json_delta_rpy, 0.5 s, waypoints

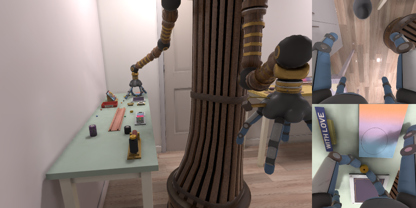R -140 -876 5, 0 0 -100, -7 100 0, 31, tips 0 -27 162, 143 0 161, 0 24 162, -146 0 158. L 492 465 147, 0 0 -100, 0 -100 0, 195, tips 0 110 179, 110 0 179, 0 -110 179, -110 0 179. Base. Camera 1095 537 445, -70 -65 -27, -67 74 -4

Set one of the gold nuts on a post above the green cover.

{"right": {"position": {"x": 0.0, "y": 0.1, "z": 0.0}, "rotation": {"roll": -0.3, "pitch": 0.1, "yaw": -0.1}, "grip": 0.15, "thumb": {"thumb_x": 0.0, "thumb_y": 1.9, "thumb_z": 0.5}, "index": {"index_x": 0.7, "index_y": 0.0, "index_z": -0.8}, "middle": {"middle_x": 0.0, "middle_y": 0.8, "middle_z": 1.2}, "ring": {"ring_x": 0.0, "ring_y": 0.4, "ring_z": 0.0}}, "left": {"position": {"x": 0.4, "y": 0.5, "z": -0.5}, "rotation": {"roll": -0.1, "pitch": 0.0, "yaw": 0.0}}, "base": {"forward": -0.2, "left": -0.3, "turn_left": 0.0}}
